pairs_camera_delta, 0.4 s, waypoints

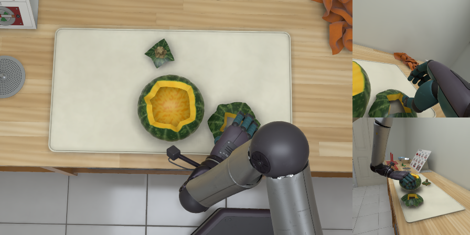R 147 16 1338, 22 -37 90, 61 -68 -42, 37, tips 15 21 124, 21 72 125, 4 73 125, -13 73 122, -28 75 109. Base. Camera 1425, 0 -17 -99

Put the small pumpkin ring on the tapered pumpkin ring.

position x=+41 y=-17 z=+75 rotation rx=-0.1 ry=+1.7 rz=+5.7 grip=+1 thumb thumb_x=+0 thumb_y=-1 thumb_z=+1 index index_x=+0 index_y=+1 index_z=+0 middle middle_x=+0 middle_y=+0 middle_z=+0 little little_x=+0 little_y=+0 little_z=+0 | base forward=+0 left=+0 turn_left=+0.0
